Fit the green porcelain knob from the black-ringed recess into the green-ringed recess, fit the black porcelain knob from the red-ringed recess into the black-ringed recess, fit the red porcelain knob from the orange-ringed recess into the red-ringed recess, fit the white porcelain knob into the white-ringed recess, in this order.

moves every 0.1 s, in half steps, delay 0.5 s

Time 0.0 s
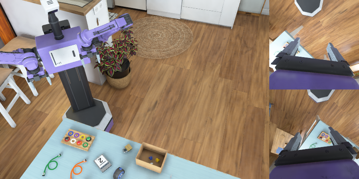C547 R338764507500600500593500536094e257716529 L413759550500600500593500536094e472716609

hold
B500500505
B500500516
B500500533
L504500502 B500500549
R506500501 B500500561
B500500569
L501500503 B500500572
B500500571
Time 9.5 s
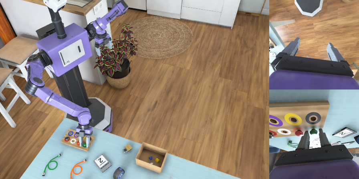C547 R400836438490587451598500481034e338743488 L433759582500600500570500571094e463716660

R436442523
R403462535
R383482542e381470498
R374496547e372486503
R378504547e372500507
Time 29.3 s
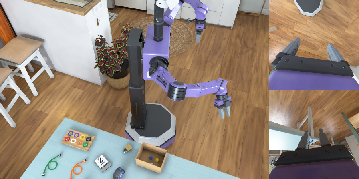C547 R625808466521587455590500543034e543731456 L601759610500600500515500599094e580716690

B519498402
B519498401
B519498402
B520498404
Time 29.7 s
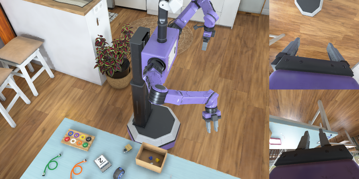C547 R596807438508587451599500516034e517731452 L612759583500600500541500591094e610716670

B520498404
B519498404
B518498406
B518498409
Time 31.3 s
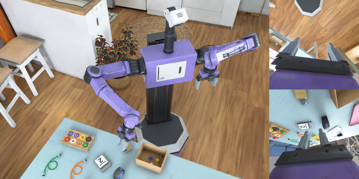C547 R459808419464587466568500427034e427731494 L589759487500600500599500516094e660716535

B508499462
L502500501 B507499468
R502498501 B506499473
R503500499 B505499478
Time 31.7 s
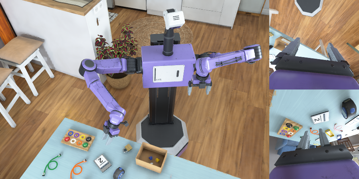C547 R437808430458587472555500417034e417731509 L576759475500600500600500499094e654716510

B504499483
R503500499 L502500501 B502500488
B501500494
hold
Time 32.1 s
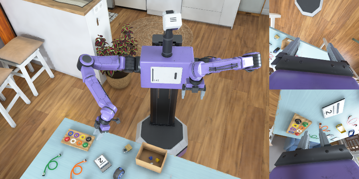C547 R423808438456587477546500411034e412731520 L567759468500600500599500489094e647716493

L502498501
hold
hold
hold
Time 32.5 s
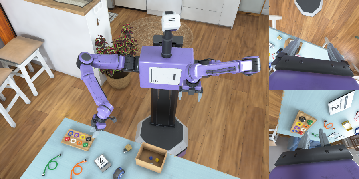C547 R418808442455587479542500409034e411730525 L563759465500600500599500484094e644716486

R520500479501490498500
R542500454502476496500
R570502426503458495500
R590504410505444494500e530496434
R612506408506434492500e532502431
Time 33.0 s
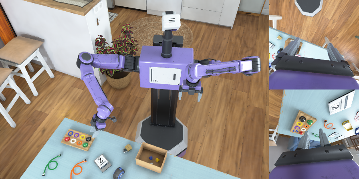C547 R418808442455587479541500409034e410730525 L563759465500600500599500484094e644716486

R628508416506430492500e534506432
R641508434506428492500e535504437
R650508452506426492500e534508443
R654508466508424493500e534508448
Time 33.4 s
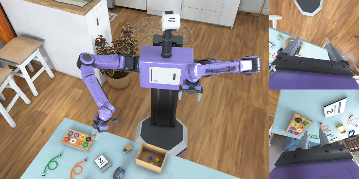C547 R424808436458587475551500414034e413729520 L563759465500600500599500484094e644716486

R657510477510422494497e537512447
R657510481512422495500e541516445
R655510485512422495500e547520441
R653510479511422497500e554526436
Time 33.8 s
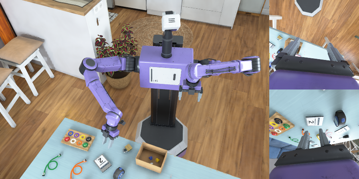C547 R444809422473590466580501440034e419729508 L563759465500600500599500484094e644716486

R651510471510422498500e566532431
R636514465511424501500e569540433
R615518466509432500500e567542441
R581526475506452501500e553540456
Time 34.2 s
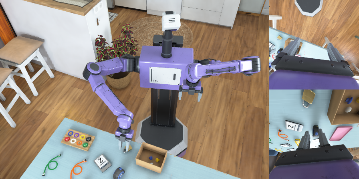C547 R470811417492593464598501480031e426730498 L563759465500600500599500484094e644716486

R551530484
R524524492
R511514497
R501506498
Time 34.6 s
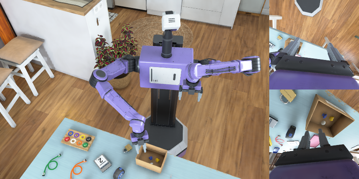C547 R495813412507595471597501525031e436735487 L563759465500600500599500484094e644716486

hold
hold
R500500500
hold
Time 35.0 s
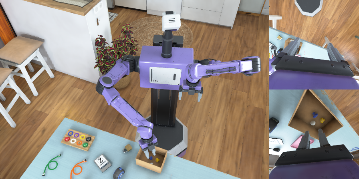C547 R505817409512596476590500544031e444741481 L563759465500600500599500484094e644716486

hold
R500520500
R500542500
R497564501
R498574499e505538491
R495570497
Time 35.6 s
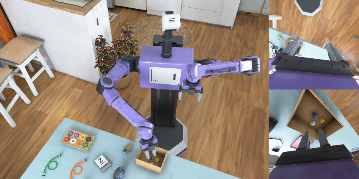C547 R506818409512596475590500544031e444741481 L563759465500600500599500484094e644716486

R495560493
R496548491
R498538490498500499500
R502532492
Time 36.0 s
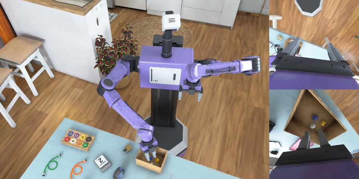C547 R506825409512596475590500545031e445743480 L563759465500600500599500484094e644716486

R501524494
R502516496
R501508498
hold
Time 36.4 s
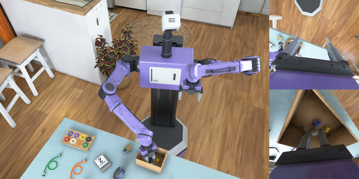C547 R505836407512596476590500545031e446749478 L563759465500600500599500484094e644716486

hold
R500500500500500500483
hold
hold
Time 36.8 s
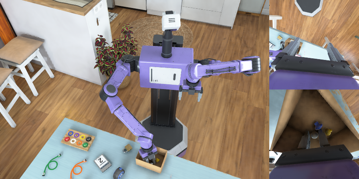C547 R505840406512596475590500544031e448752477 L563759465500600500599500484094e644716486

hold
R500498500
R500488500
R500474500e490492506
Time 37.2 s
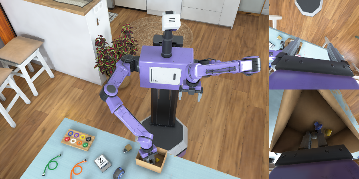C547 R505840406512596475590500544024e448752477 L563759465500600500599500484094e644716486

R501446503
R503422504
R504404505
R505400507e489452512
R503408506
R502422505
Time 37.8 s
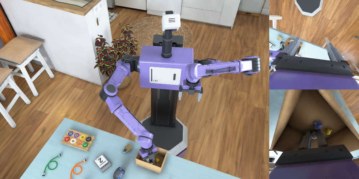C547 R505839406512596475590500544023e447751477 L563759465500600500599500484094e644716486

R501448503
R502474501
hold
hold
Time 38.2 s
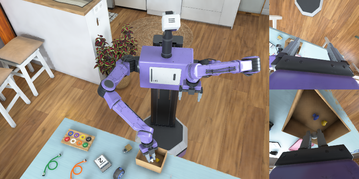C547 R506824407512596474590500545023e445744479 L563759465500600500599500484094e644716486

hold
hold
R467500515509484505500
R430498529517468511500e464508517
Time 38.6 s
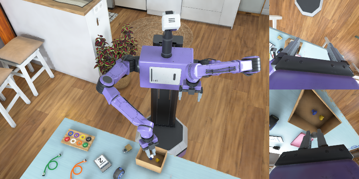C547 R506813408512596475590500544023e444739481 L563759465500600500599500484094e644716486

R392496542525452518500e448512527
R370496549529442522500e445512532
R355496548529436527500e453506529
R346498543528434533500e458506528
R343498537526432536500
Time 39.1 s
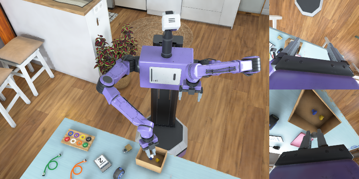C547 R506813408512596475589500545023e444739481 L563759465500600500599500484094e644716486

R339498531522432539500
R336498529520432540500e464502531
R336498529514434541500e457502538
R338498532512436542500e444510554
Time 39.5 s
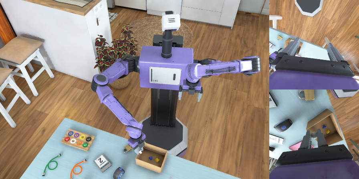C547 R489813414507599491574501567023e435741486 L563759465500600500599500484094e644716486

R341496536507436542500
R344494542503436542500
R347494546498434542500
R352496553494434542500e423534625
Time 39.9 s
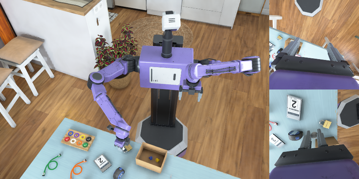C547 R459812421485599504537501593023e428741491 L563759465500600500599500484094e644716486

R357496556490434540500e428544645
R364504557488438539500e439556655
R370514554489444535500
R381528550488456527500
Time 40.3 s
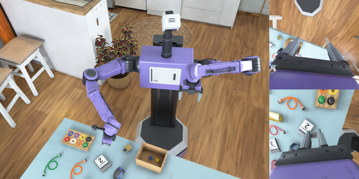C547 R432812427462592499500501600023e418742501 L563759465500600500599500484094e644716486

R390542546490466519500
R399552542490474515500
R406558536491478513500
R423562530493482510500
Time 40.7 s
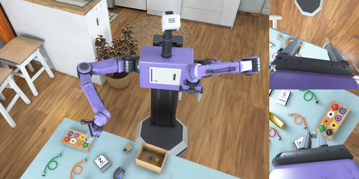C547 R408812436446581476462501592023e406749524 L563759465500600500599500484094e644717486

R445566523495486506500
R468558513
R486550506
R496532500
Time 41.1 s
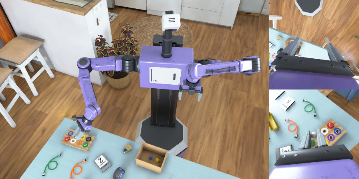C547 R388818443443571459442500581023e403757545 L563759465500600500599500484094e644716486

R500518500
hold
hold
hold
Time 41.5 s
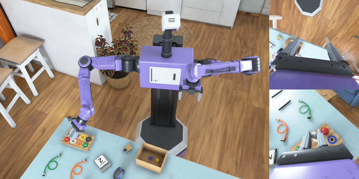C547 R377828448444567452435500576023e403760552 L563759465500600500599500484094e644716486

R500500500
hold
hold
R502502501
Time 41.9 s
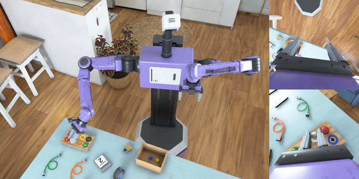C547 R377832448444567451434500575023e403760551 L563759465500600500599500484094e644716486

R502504501
R504508502
R504508502
R502508501
R502508501
R500508500
hold
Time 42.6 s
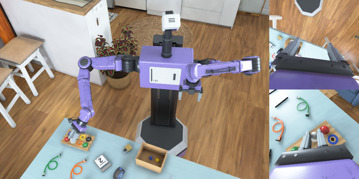C547 R377833448444567451434500576023e403760550 L563759465500600500599500484094e644716486

hold
hold
hold
R503502499
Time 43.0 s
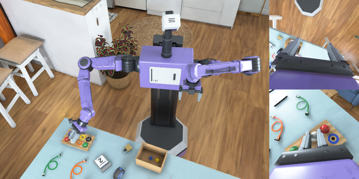C547 R377834448444567451435500576023e403760550 L563759465500600500599500484094e644716486

R503504499
R500506500
hold
hold
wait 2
